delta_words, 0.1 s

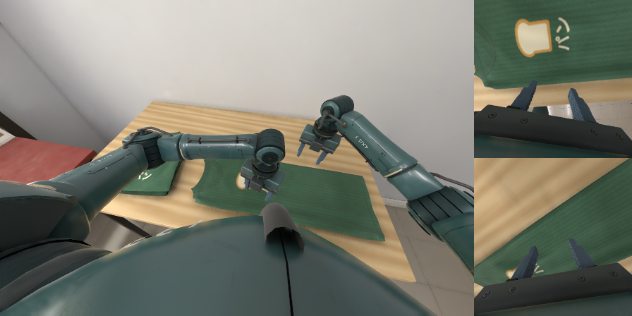R 270 452 385, -1 100 3, 85 2 -53, 61. L 66 458 245, -3 100 1, 85 3 -52, 62. Base. Head 12 50. Camera 577, 0 77 64, 100 0 0

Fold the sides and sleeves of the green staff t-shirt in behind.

R left 20 down 4 away 15 tipnear 1 ccw 7 L right 32 down 4 near 9 ccw 7 tipright 1 E499499
